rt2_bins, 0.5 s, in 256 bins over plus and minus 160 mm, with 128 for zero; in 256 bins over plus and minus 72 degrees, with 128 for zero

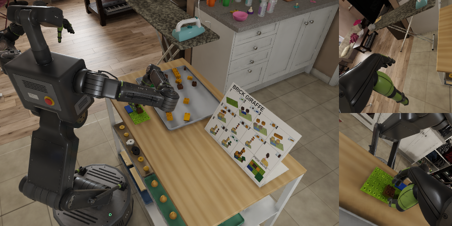R 330 -244 51, -1 0 -100, -77 64 0, 41, tips 15 18 124, 24 74 125, 7 74 125, -10 41 60, -22 40 55. L 444 259 335, 0 0 -100, -100 0 0, 96, tips 15 12 123, 21 -106 124, 4 -106 125, -13 -107 122, -28 -104 102. Base. Camera -666 -820 1070, 68 27 -69, 36 -93 0

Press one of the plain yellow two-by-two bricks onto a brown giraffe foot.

0 170 38 143 127 128 124 140 128 128 128 128 128 128 128 130 128 128 128 131 129 128 132 128 128 128 128 128 128 0 128 128 128 128 128 128 128 128 128 128 128 128 128 128 128 128 128 128
